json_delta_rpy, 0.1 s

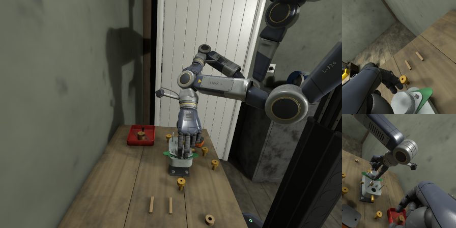R 396 -257 227, 16 27 -95, 48 82 31, 10, tips 15 29 125, 15 65 125, 6 43 74, -10 40 66, -21 39 59. L 457 37 95, 0 0 -100, -3 -100 0, 56, tips 15 -11 124, 24 -82 125, 6 -82 125, -10 -41 65, -22 -40 58. Base. Camera 534 518 430, -6 -92 -39, -100 4 6

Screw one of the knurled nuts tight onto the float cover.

{"left": {"position": {"x": 0.1, "y": 0.0, "z": 5.7}, "ring": {"ring_x": 0.0, "ring_y": 1.1, "ring_z": 0.1}}}
